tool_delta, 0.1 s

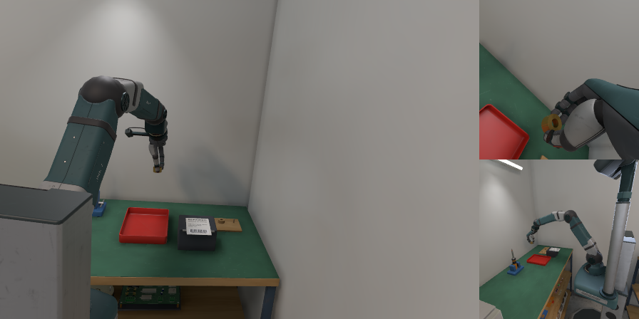R -244 393 1232, 14 99 -2, -10 3 99, 22, tips 15 27 124, 22 65 126, 4 63 125. Base. Camera 594, 3 26 97, 99 -13 0

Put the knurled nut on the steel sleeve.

R554505475499500490485t501512497i499491498m500498499 B500500500
